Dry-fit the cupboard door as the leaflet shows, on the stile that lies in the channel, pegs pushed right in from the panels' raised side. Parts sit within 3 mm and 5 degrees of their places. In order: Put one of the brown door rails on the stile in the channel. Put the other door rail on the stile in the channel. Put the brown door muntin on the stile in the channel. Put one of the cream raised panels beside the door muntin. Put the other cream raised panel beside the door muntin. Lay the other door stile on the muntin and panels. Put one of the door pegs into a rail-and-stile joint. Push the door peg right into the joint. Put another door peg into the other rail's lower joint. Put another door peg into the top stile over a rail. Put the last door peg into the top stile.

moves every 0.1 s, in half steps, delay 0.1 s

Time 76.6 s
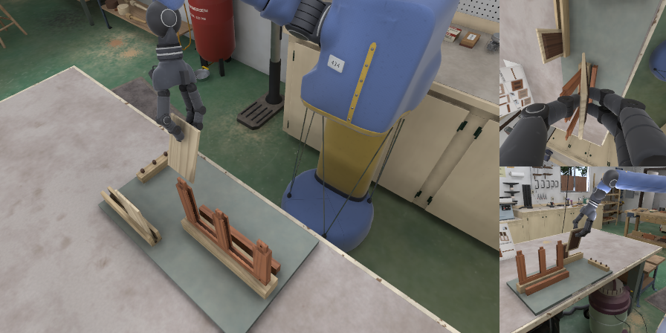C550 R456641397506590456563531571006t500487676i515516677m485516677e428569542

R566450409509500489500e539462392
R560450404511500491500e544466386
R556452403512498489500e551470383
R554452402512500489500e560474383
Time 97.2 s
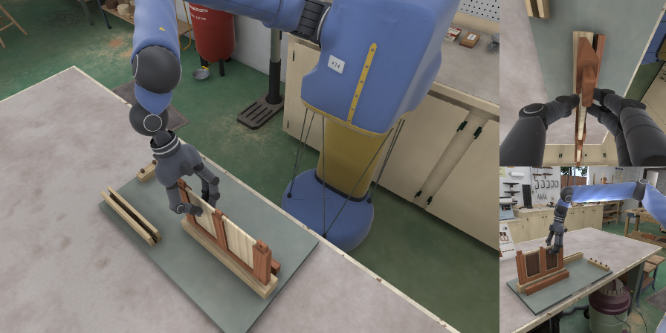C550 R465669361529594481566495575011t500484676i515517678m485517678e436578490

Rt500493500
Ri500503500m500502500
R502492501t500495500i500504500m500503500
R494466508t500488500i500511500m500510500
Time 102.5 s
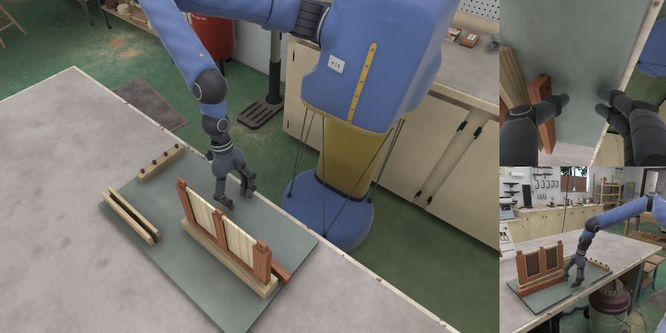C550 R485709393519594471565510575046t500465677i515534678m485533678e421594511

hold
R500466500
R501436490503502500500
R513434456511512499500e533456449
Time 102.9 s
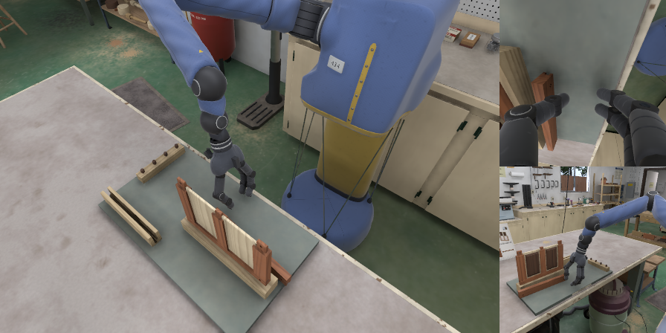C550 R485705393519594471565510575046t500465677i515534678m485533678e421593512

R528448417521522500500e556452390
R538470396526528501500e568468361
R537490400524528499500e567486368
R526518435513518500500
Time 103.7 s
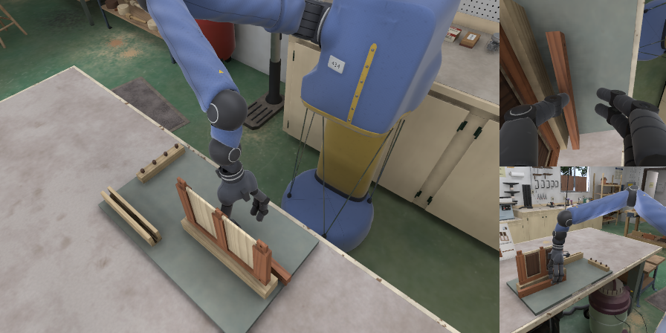C550 R492701369516598486580495559046t500465677i515534678m485533678e438586479

hold
hold
hold
R485498511491492511500t500496499i500504500m500504500
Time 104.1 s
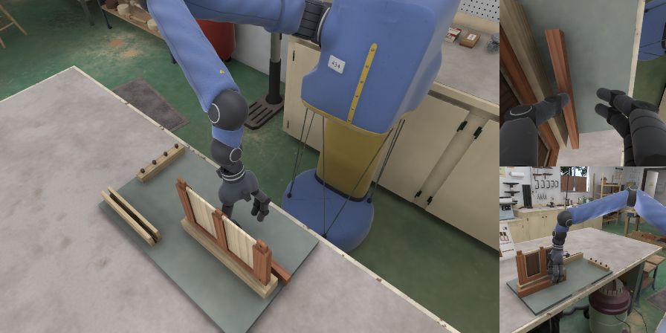C550 R493701369515598486580496559046t500465677i515534678m485533678e438586478

R472496521481484523500
R468492525478484526500i500503500
R471492522481486523500t500499500e489482538
R483496511488490514500
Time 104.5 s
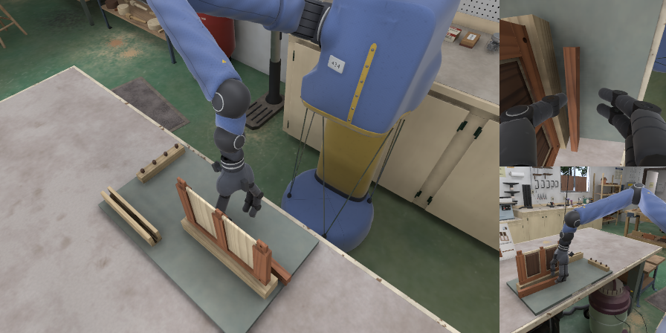C550 R486701373503597474573516567053t500461676i515537678m485537678e436583485

hold
hold
hold
hold
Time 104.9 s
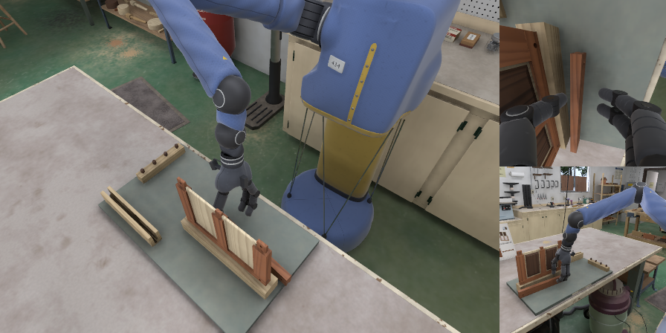C550 R484701373500596471570521568053t500461676i515537678m485537678e435581488

hold
R503496503
hold
hold
hold
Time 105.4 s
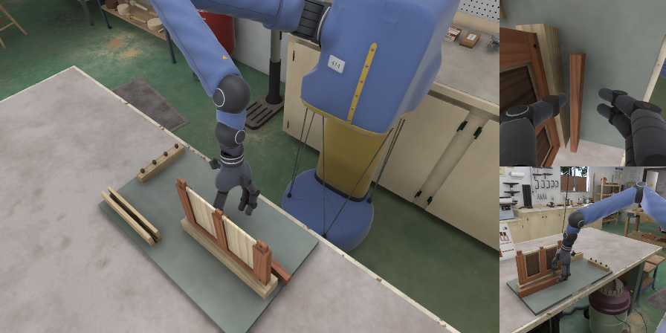C550 R484701374500596471570521568053t500461676i515537678m485537678e435581488

R504516495
R502534491
R502538488
R503532490
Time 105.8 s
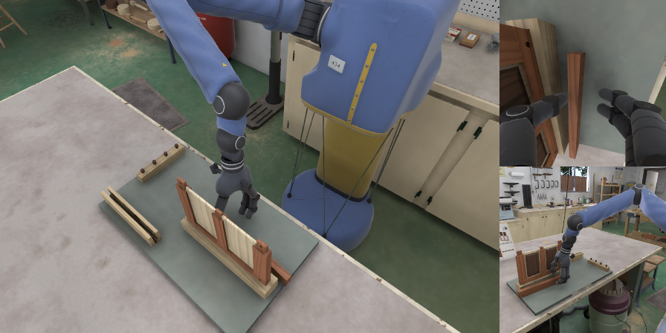C550 R484706373500596471570520568053t500461676i515537678m485537678e435584486

R504518495
hold
hold
hold
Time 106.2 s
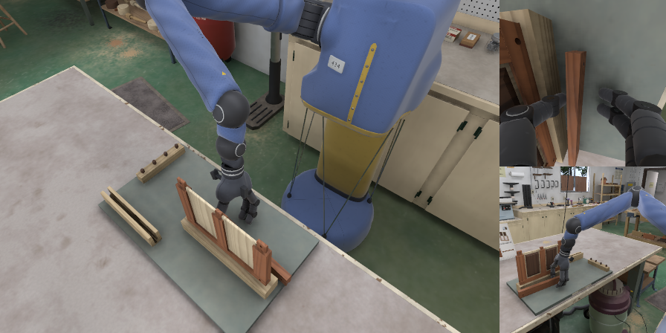C550 R484709372500596471570521568053t500461676i515537678m485537678e434587484

hold
hold
R504500498
hold
hold
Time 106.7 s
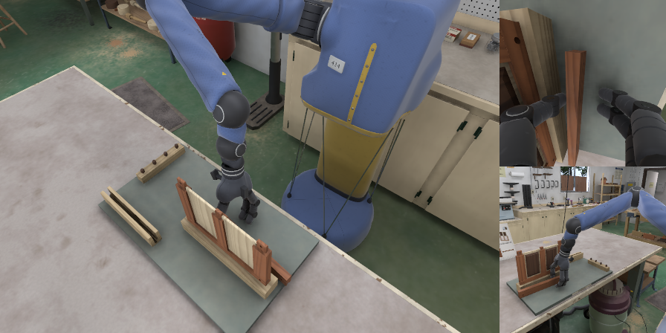C550 R484709371500596471570521568053t500461676i515537678m485537678e434587484

R503496500
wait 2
Rt500505500i500495500m500496500
hold
Rt500505500i500495500m500496500
Rt500499500i500495500m500496500
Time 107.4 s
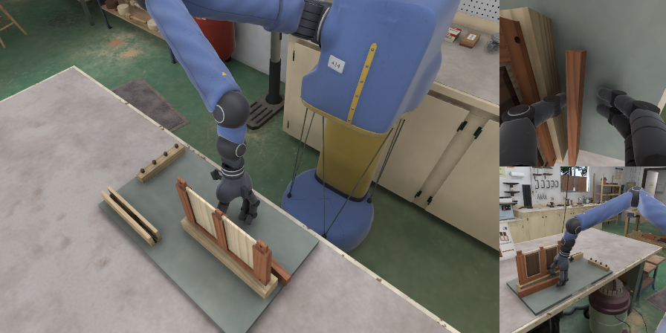C550 R484709371500596471570521568047t500464676i515534678m485535678e435587484

Ri500495500m500496500
Ri500495500m500496500
Ri500495500m500496500
Ri500495500m500496500
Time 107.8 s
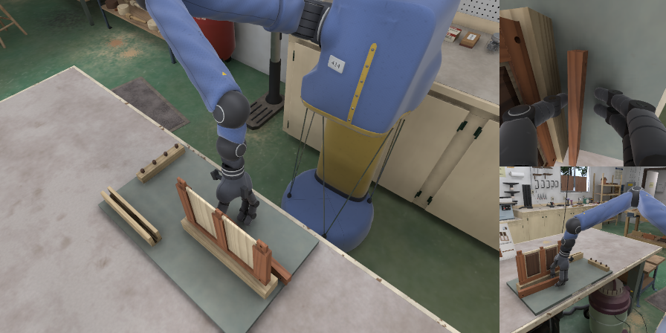C550 R485709371500596471570521568043t500464676i515528678m485530678e435587484

Ri500495500m500496500
Ri500495500m500496500
Ri500495500m500496500
Ri500495500m500496500
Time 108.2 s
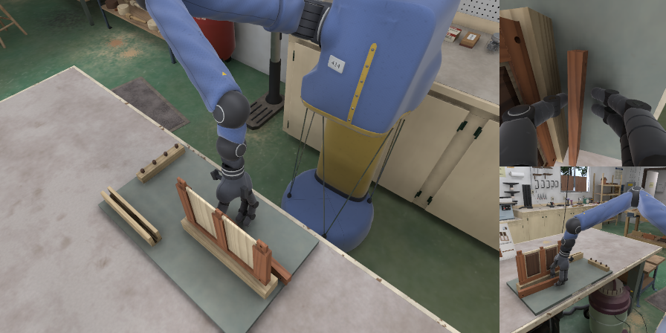C550 R484709371500596471570521568038t500463676i515523678m485526678e435587484

Ri500495500m500496500
Ri500495500m500496500
Ri500495500m500496500
Ri500495500m500496500
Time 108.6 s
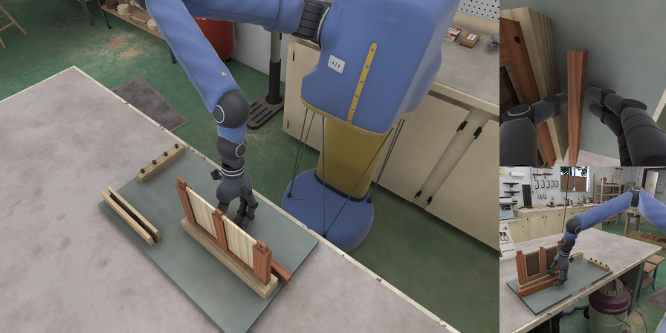C550 R484709371500596471570521568034t500463676i515518678m485522678e435587484

Ri500495500m500496500
Ri500495500m500496500
Ri500495500m500496500
Ri500495500m500496500
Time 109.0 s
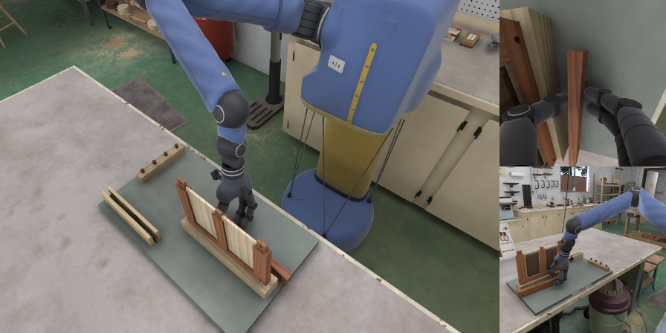C550 R484709371500596471570521568028t500463676i515511678m485517678e435587484

Rm500496500
Rm500496500
Rm500496500
Rm500496500
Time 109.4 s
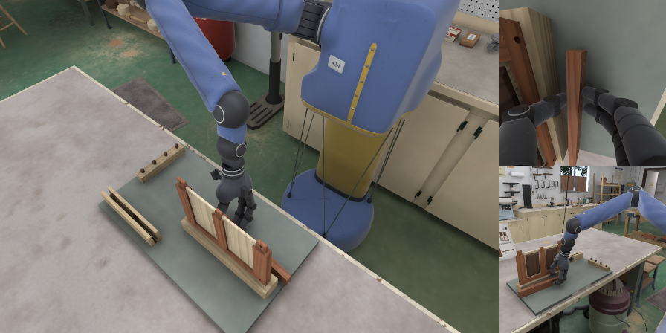C550 R485709371500596471570521568024t500463676i515507678m485512678e435587484

Rm500496500
Rt500504499i500496498m500498499
Rt500514497i500489495m500492496
Rt500523493i500483492m500486493
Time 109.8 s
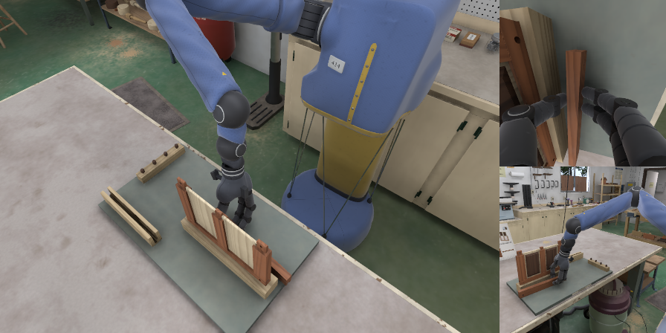C550 R484709371500596471570521568021t500464676i515507678m485508678e435587484

Rt500523492i500481490m500486492
Rt500523492i500478489m500485493
Rt500522493
Rt500521493
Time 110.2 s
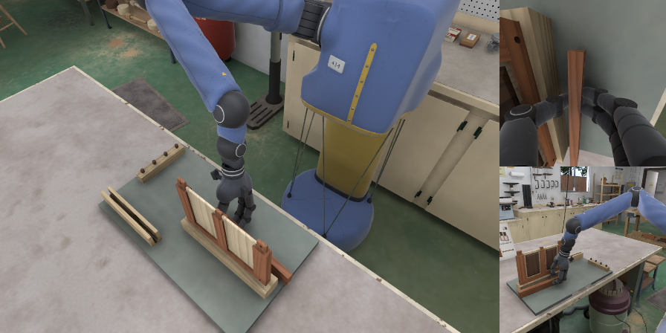C550 R485709371500596471570521568014t500469675i515506678m485506676e435587484

hold
R504486501
R508462506e505480510
R509432508499500502500e509460521
R508404509493500505500e510448535
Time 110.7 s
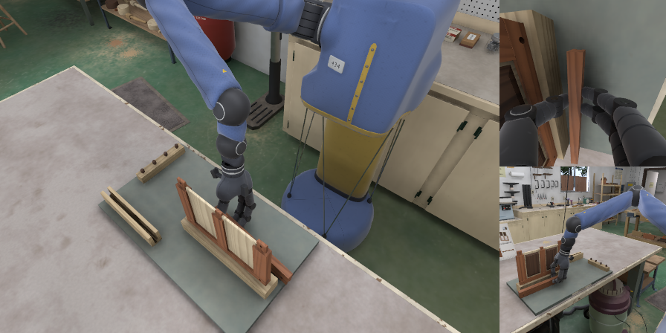C550 R485706372500596471570521568014t500469675i515506678m485506676e435585485

R499388507485498511500e508444546
R489386504478496520500e506444555
R480388496475496521500e506450555
R475386492479496516500e506456555
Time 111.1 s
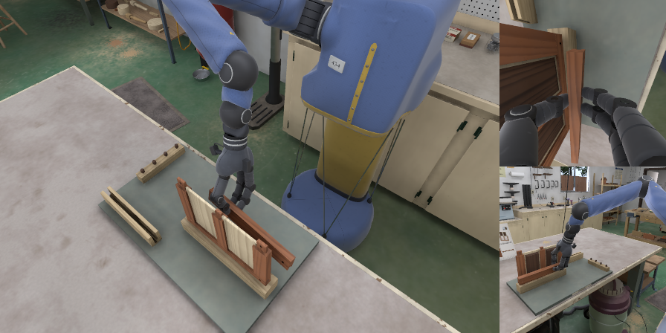C550 R484684373492592461567534566014t500469675i515506678m485506676e438571495

R472384490491496508500e507460550
R472386490506496492500e509468536
R470386486522496480500e515472513
R470392486533496470500e527474481
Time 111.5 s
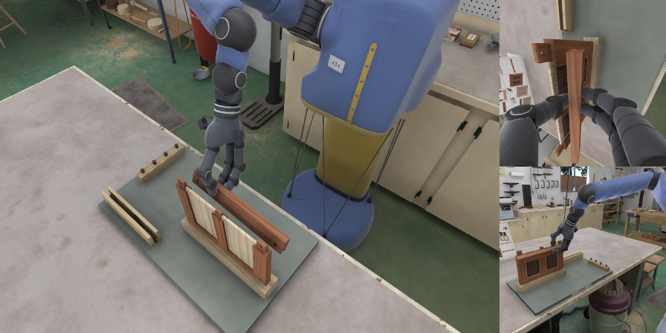C550 R477659371489589455563541566014t500469675i515506678m485506676e440562505

R476422488532496472500
R486470491522498480500
R495504496512500489500
R498506499
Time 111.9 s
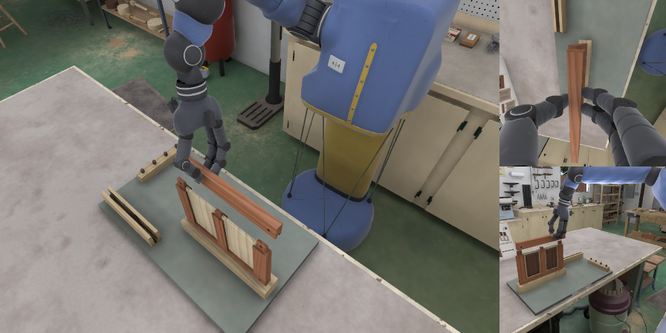C550 R472643369508596474566514574014t500469675i515506678m485506676e445557500

hold
hold
hold
hold
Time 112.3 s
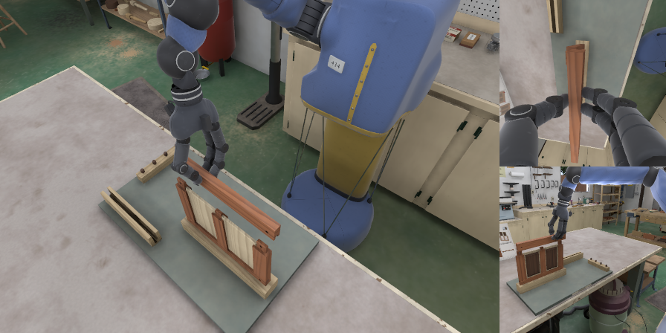C550 R471644369509597476567512574014t500469675i515506678m485506676e445558499

R493500489501500498500m500484492
R486502480503500497500
R484502479502500494500
R486502480501500496500
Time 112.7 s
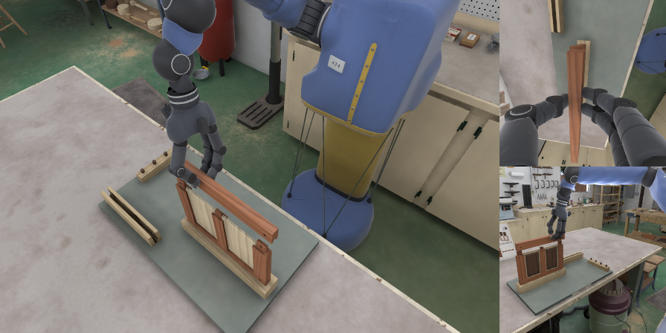C550 R469645366511597477567510574014t500469675i515506678m485506676e446559496

R491504489
R500506497500500500500
R504506501
R504508501
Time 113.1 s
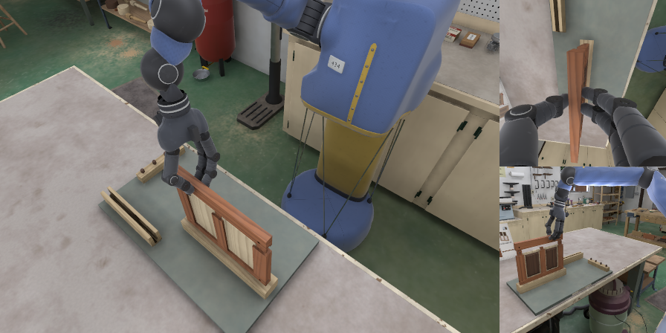C550 R467647364513597478567508574014t500469675i515506678m485505676e446560494

R504508501
R503508500
hold
hold
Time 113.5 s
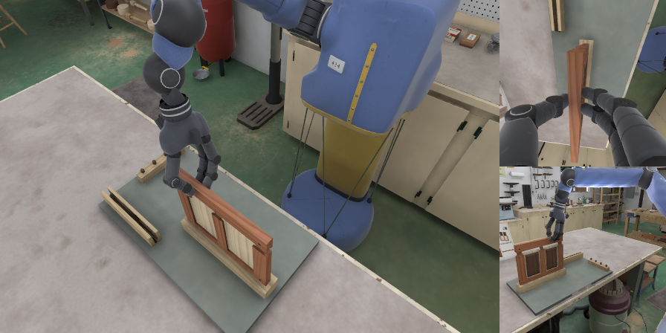C550 R467649364513597478567508574014t500469675i515506678m485505676e445562493

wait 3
R504496501
hold
hold
R503504503
R503512503
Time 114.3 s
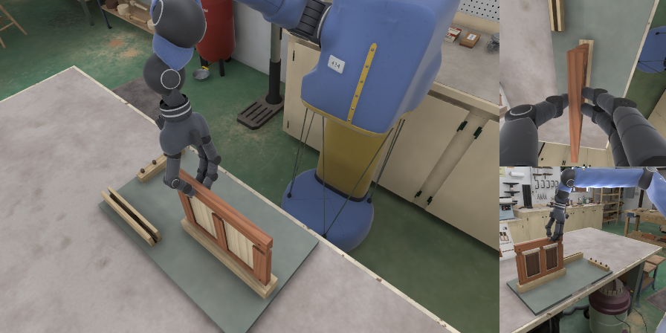C550 R467649364513597478567508574014t500469675i515506678m485505676e445562493

R503514500
R503514500
R504514501e497506497
R504510501e497506497
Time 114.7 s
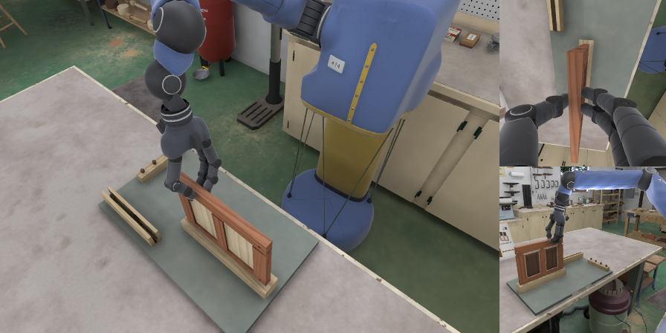C550 R467653364513597478567508574014t500469675i515506678m485505676e444564493

R504504501
hold
hold
hold
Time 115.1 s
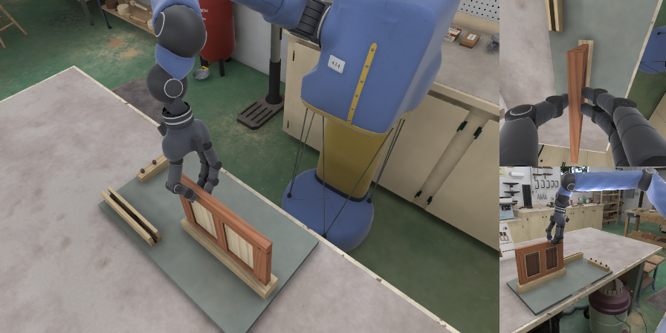C550 R467654364512597478567508574014t500469675i515506678m485505676e443564493

Rt500513497i500487494m500488494
Rt500499504i500507503m500510504
Rt500470509i500537509m500548510
Rt500446503i500566506m500577505
Rt500448498i500572498m500564500
Ri500550493m500538494
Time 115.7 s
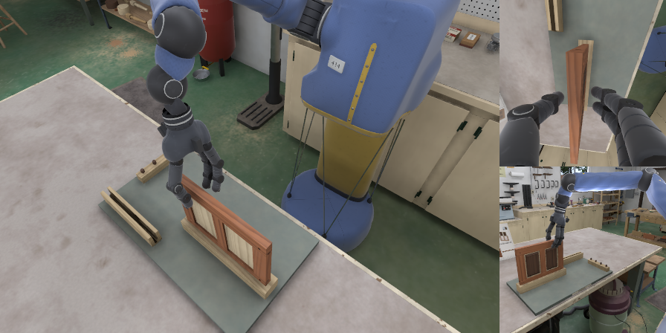C550 R467655364513597478567508574075t500443684i515537687m485545687e443564493

Rt500486495i500529492m500521493
Rt500493497
Rt500495498
R502488504t500507499i500493499m500494499
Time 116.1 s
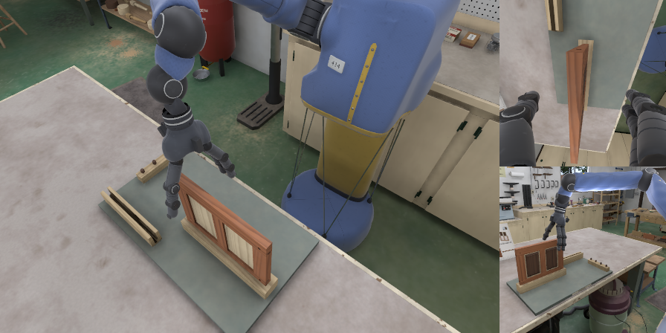C550 R467655364513597478567508574152t500411678i515587680m485585680e443564493

R499472510t500512500i500489500m500489500
R495466519500506500500t500512500i500489500m500489500
R490474531500512500500t500510499i500490499m500490499
R485490542498516499500t500507499i500489499m500490499
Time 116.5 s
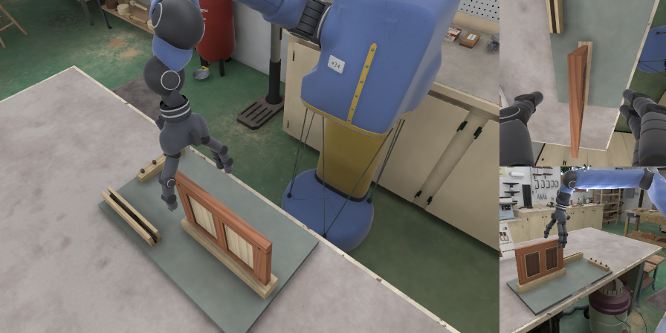C550 R466650366512597478568508573137t500419677i515579679m485579679e443562496

R483506548498522496500t500506500i500489500m500489500
R483518548498524496500t500506500i500488500m500488500
R484522547498524499500t500507500i500487500m500488500e469522550
R484522547498524499500t500508500i500488500m500489500e470522551
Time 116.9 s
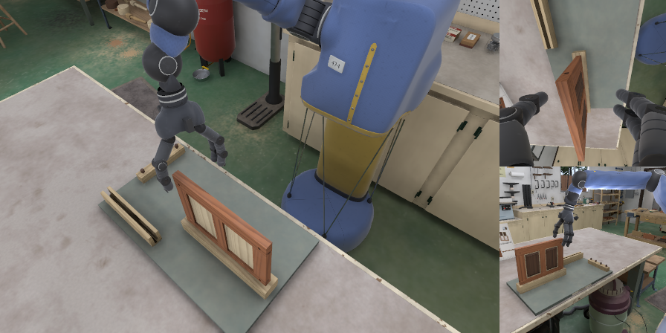C550 R462651376511596474579508561116t500427677i515566678m485566678e437565508

R484522550498524496500t500508500i500488500m500488500e469526555
R483522548498524496500t500508500i500488499m500488500
R482522550498524496500t500509500i500488495m500488496
R483522548497524495500t500509500i500488489m500488490
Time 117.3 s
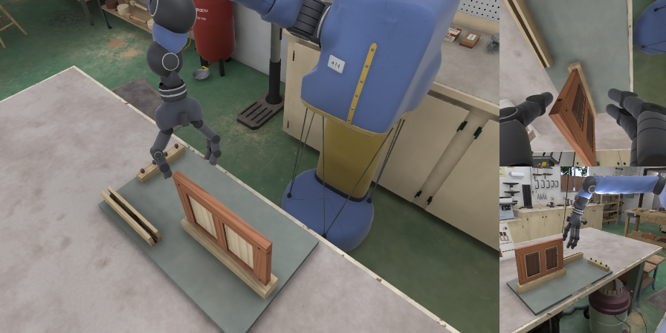C550 R458656385508595471588507547095t500436677i515553678m485554678e431570520

R484524550497524495500t500510500i500487483m500487483
R484524550498522496500t500509500i500489487m500489486
R483522548498522496500t500512493i500489493m500490492e479528556
R484522547495522496500t500512488i500490498m500490497e482528558
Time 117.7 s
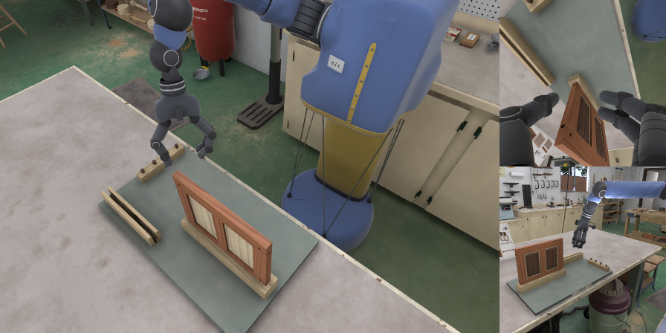C550 R453663397505594467596504528064t500448677i515534662m485535663e425577532

R484522550495524496500t500512484i500494499m500494499
R483522548497524495500t500512488i500495500m500494500
R483522548495524493500t500509493m500496500
R483524548495522493500t500507498i500498500m500497500
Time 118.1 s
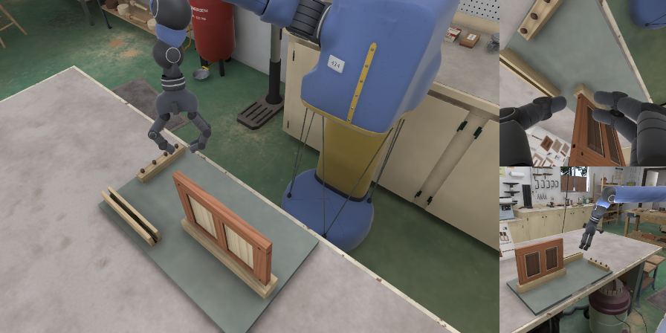C550 R448668408502593463600501510039t500464661i515526660m485526660e421583545

R483522548497522495500t500506500
R483522548497524495500t500505500e492532559
R486522548495522493500t500504499i500499499m500499499e495532561
R483522548495522493500t500504498i500497499m500497499
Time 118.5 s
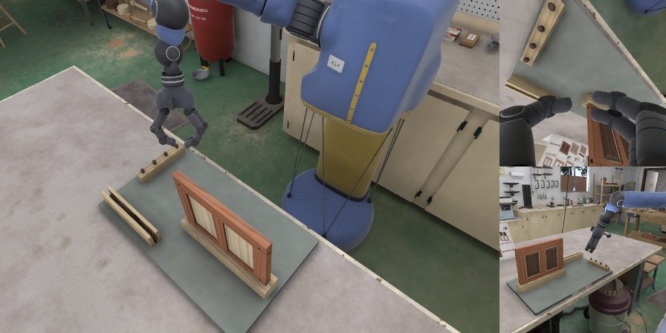C550 R444674418500591460600496492029t500473659i515524660m485524660e419590558

R483522548495522493500t500500499i500499500m500499500
R483522548495524493500t500500501i500500501m500501501
R483522548495524493500
R486522548495522493500i500501500m500501500
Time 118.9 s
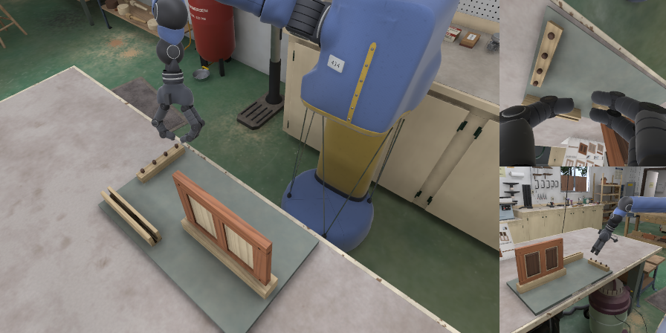C550 R439679429497590456596490474025t500475658i515523660m485522660e418599572

R483522548494522492500
R483522548494522492500
R483524548494522492500e513542566
R484522547494522492500
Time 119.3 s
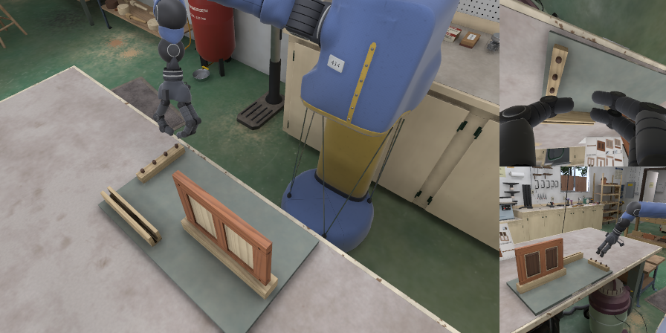C550 R435685440495588452590483459026t500474659i515523660m485523660e419609586

R484522547494522492500
R485526542496520492500
R486528535495516493500
R488530527497514495500
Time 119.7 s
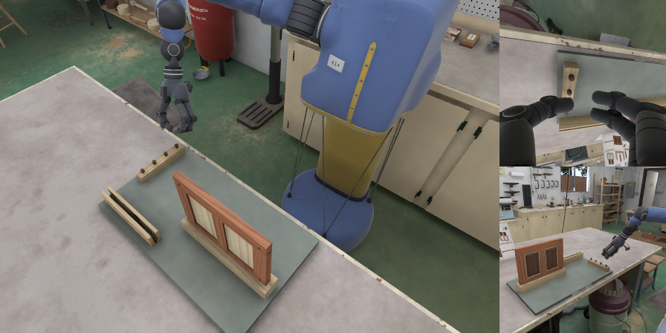C550 R431690450492586450580475446026t500474659i515523660m485523660e422618599

R491530516498512496500
R495528503497508497500
R498528493
R499526489
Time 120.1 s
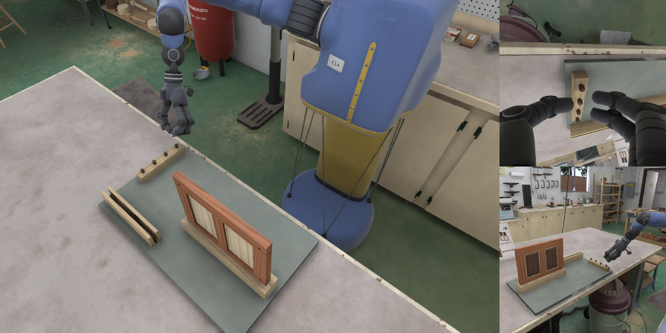C550 R428698453491585448574471440026t500474659i515523660m485523660e424624605

R500524487
R502516491
R503504497
hold
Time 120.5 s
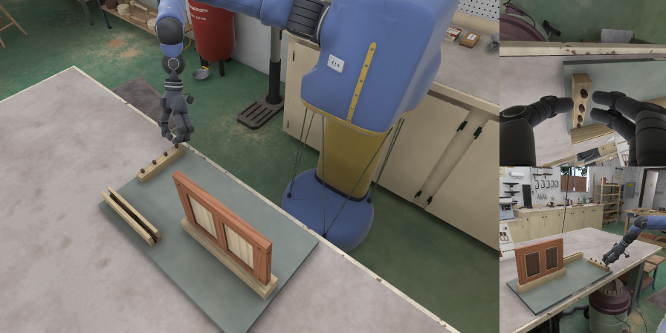C550 R427703451491585448574471440026t500474659i515523660m485523660e423624603

hold
hold
hold
R504508493t500505500i500496500m500496500
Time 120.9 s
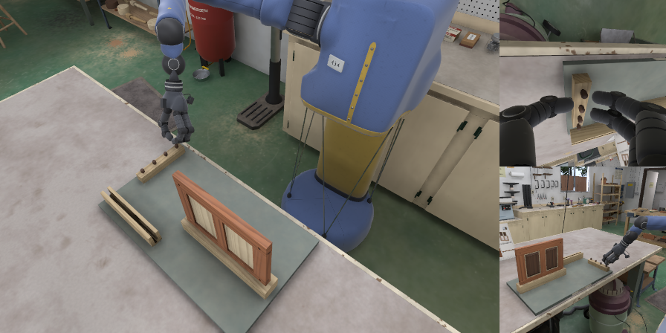C550 R427703451491585448574471440026t500474659i515523660m485523660e423625603

R503518484t500506500i500495500m500495500e495496488
R501520483501500498500m500495500e494492485
R502516486t500504500i500495500m500495500
R502510494i500495500m500495500
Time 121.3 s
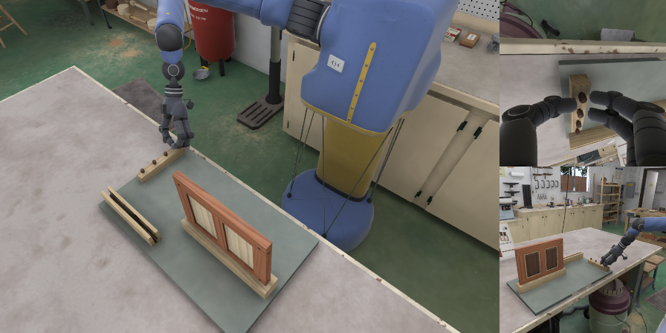C550 R427708448492585448574471440016t500480659i515519660m485519660e421623599

R504502498t500502500i500495500m500495500
Rt500502501i500495500m500495500
Rt500503501i500495500m500495500
Rt500503501i500495500m500495500
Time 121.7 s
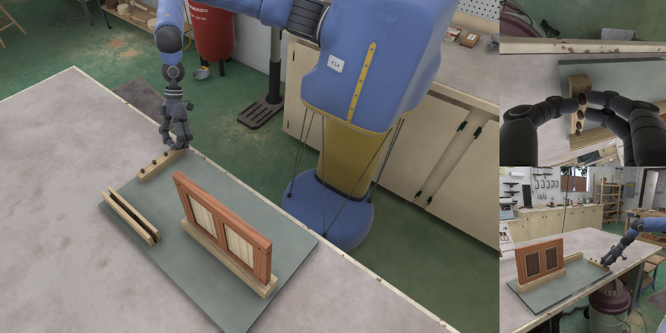C550 R427708448491585448574471439008t500483658i515514660m485513660e421623598

Rt500499501i500499500m500495500
Rt500500499m500500499
Rt500502499i500498499m500499499
Rt500505498i500496499m500498498
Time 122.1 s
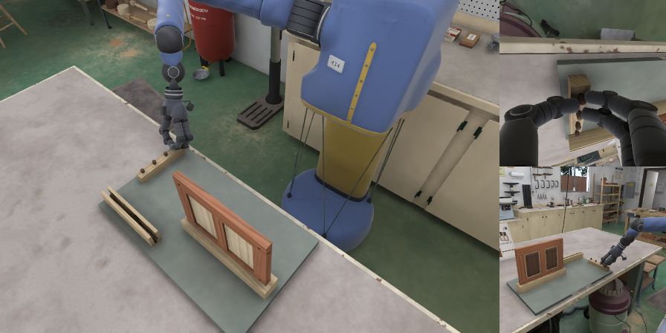C550 R427708447492585448574471440004t500484658i515512659m485509660e421623598

Rt500505498i500496498
R503496500t500505498i500494499m500497499
R502480501i500494498m500498499
R503460500499498502500m500499500
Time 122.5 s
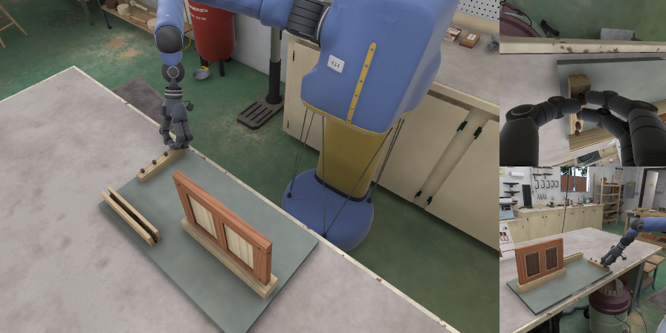C550 R427708447492585448574470439001t500486658i515512660m485507658e421623598

R507438498499496504500t500502500i500496499m500501501
R512428489499490510500t500501500
R522450474502474523500
R531478460503460537500t500503498i500495498e489468460
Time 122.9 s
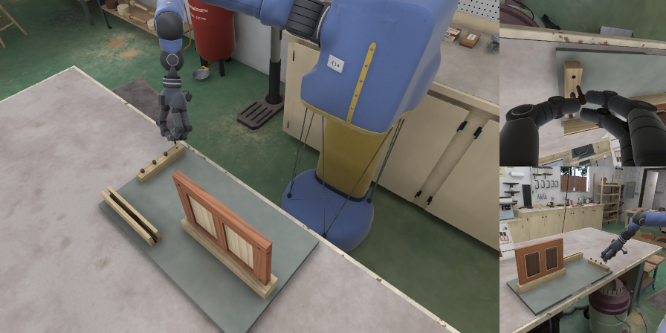C550 R428695446490584447579475445002t500485659i515512661m485507659e421620598

R535494456504454545500
R537498456504454545500t500504497i500494497m500499499
R538502458505456544500
R536502457507456545500t500505498m500498499
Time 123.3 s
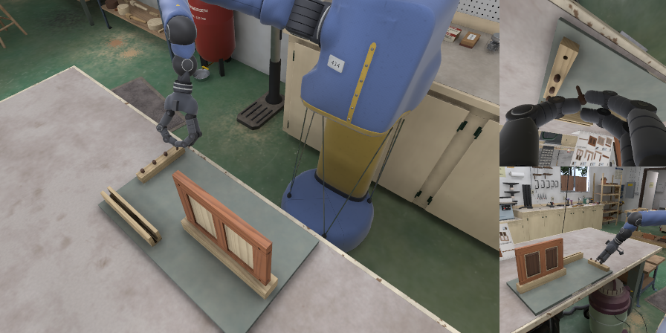C550 R434694437483582446596501471001t500486658i515512661m485507659e418613586

R536502457507456545500e492474435
R537502456508456546500t500505498i500493497e493470431
R537500456510458547500m500499500
R537500456513458547500
